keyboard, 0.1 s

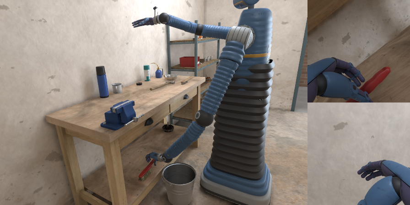R -139 -114 1743, -89 26 -38, -41 -11 90, 116, tips 15 -27 139, 23 111 142, 6 111 142, -11 111 137. L -76 1030 1426, -29 88 38, 74 46 -49, 47, tips 15 -9 144, 23 -72 142, 5 -71 142, -11 -69 137. Camera 1340, -2 32 95, 100 6 0

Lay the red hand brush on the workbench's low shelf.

L> x3 thumb 0 -1 0
